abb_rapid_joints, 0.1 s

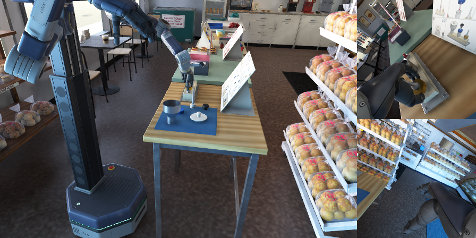R joints 65 77 -33 94 76 -97 12, 492 -359 1322, 17 21 -96, 98 8 19, 96, tips 15 -12 123, 21 106 124, 4 106 125, -13 107 122, -28 104 102. L joints 55 68 -113 85 42 -93 138, 441 375 904, 0 0 -100, 7 -100 0, 39, tips 15 -18 125, 24 -72 126, 6 -72 126, -10 -40 66, -22 -39 60. Torso joints 709. Base. Camera 849 -999 1460, -28 83 -48, 94 34 2
T_ROB_R: MoveAbsJ [65.4,76.8,-32.7,93.8,75.7,-97.3,12.1], vmax, fine, tool0;
T_ROB_R: g_MoveTo 96.0;
T_ROB_R: Set_thumb [14.9,-12.1,123.1];
T_ROB_R: Set_index [21.1,105.7,124.2];
T_ROB_R: Set_middle [4.0,106.3,125.3];
T_ROB_R: Set_ring [-12.5,106.7,121.6];
T_ROB_R: Set_little [-28.1,104.4,102.2];
T_ROB_L: MoveAbsJ [54.9,67.8,-112.9,84.6,42.0,-93.4,137.9], vmax, fine, tool0;
T_ROB_L: g_MoveTo 39.0;
T_ROB_L: Set_thumb [15.0,-17.8,124.6];
T_ROB_L: Set_index [24.1,-71.6,125.6];
T_ROB_L: Set_middle [6.2,-72.0,125.7];
T_ROB_L: Set_ring [-10.3,-39.8,65.8];
T_ROB_L: Set_little [-21.7,-38.8,59.6];
Set_torso [709.5];
Set_base [0.0,0.0,0.0];

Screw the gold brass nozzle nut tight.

T_ROB_R: MoveAbsJ [65.4,76.9,-32.7,93.8,75.7,-97.3,12.1], vmax, fine, tool0;
T_ROB_R: Set_thumb [14.9,-12.0,123.1];
T_ROB_L: MoveAbsJ [61.1,72.7,-122.3,94.0,33.3,-79.2,125.0], vmax, fine, tool0;
T_ROB_L: g_MoveTo 21.6;
T_ROB_L: Set_thumb [17.0,-45.8,117.6];
T_ROB_L: Set_index [22.1,-60.6,122.6];
T_ROB_L: Set_middle [6.2,-61.1,121.7];
T_ROB_L: Set_ring [-10.3,-39.9,62.8];
T_ROB_L: Set_little [-20.7,-39.8,57.6];
Set_base [0.2,0.0,0.0];
